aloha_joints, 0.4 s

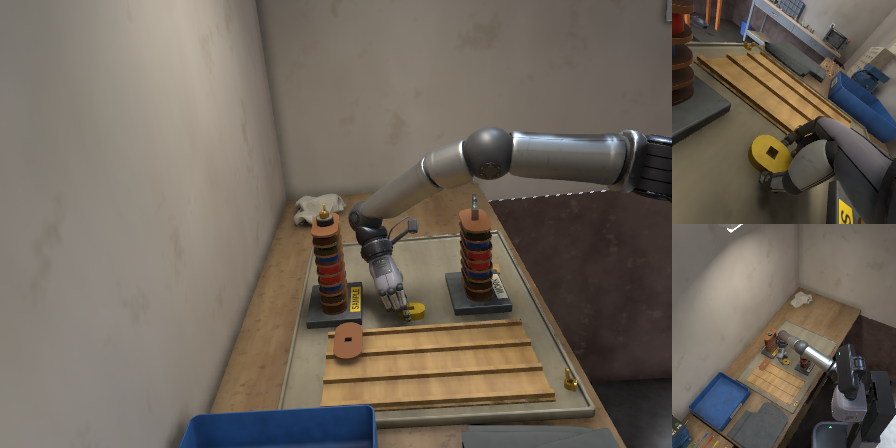R joints 107 30 -38 56 58 -90 -123, 431 -414 23, -26 14 -96, 48 88 0, 25, tips 13 12 104, 13 63 105, 5 37 61, -8 34 55. Torso joints 736. Base. Camera 935 432 622, -38 -85 -38, -89 45 -11
[1.865, 0.525, -0.658, 0.981, 1.004, -1.565, -2.154, 0.31, 0.013, 0.012, 0.104, 0.013, 0.063, 0.105, 0.005, 0.037, 0.061, -0.008, 0.034, 0.055, 0.736, 0.000, 0.000, 0.000]

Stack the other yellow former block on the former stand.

[2.014, 0.479, -0.751, 1.103, 1.015, -1.580, -2.108, 0.12, 0.013, 0.025, 0.102, 0.014, 0.051, 0.103, 0.005, 0.037, 0.057, -0.008, 0.034, 0.052, 0.736, 0.000, 0.000, 0.000]
